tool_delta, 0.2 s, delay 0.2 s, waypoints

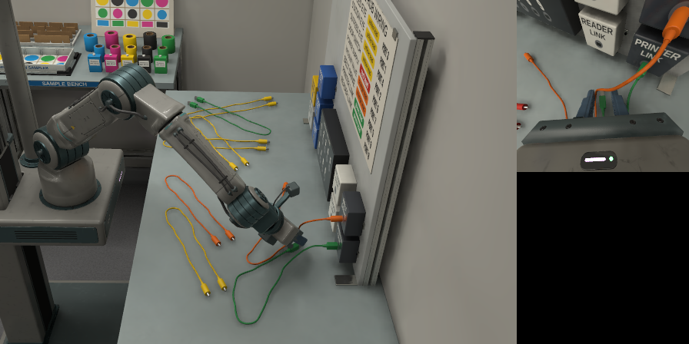R 132 922 1008, 54 73 42, 61 0 -79, 30. Base. Camera 968, 3 59 81, 100 -4 0

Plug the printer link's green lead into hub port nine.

R500500498499500500501 B500500500
